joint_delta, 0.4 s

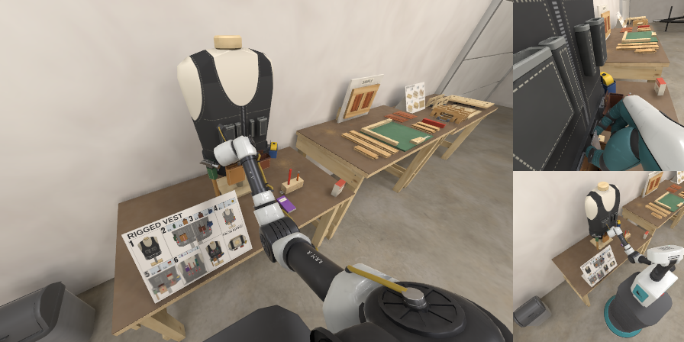R joints 45 3 80 148 80 -87, 705 -250 346, 68 5 -73, 6 -100 0, 10, tips 15 29 124, 15 64 126, 7 45 63, -10 43 56, -22 42 51. Torso joints 408. Base. Head -25 39. Camera 75 -40 802, 70 -33 -64, -42 -91 0

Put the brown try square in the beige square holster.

R500501499501499501504t500496500i500503500m500499501r500500500l500500500 B500500500 E499500
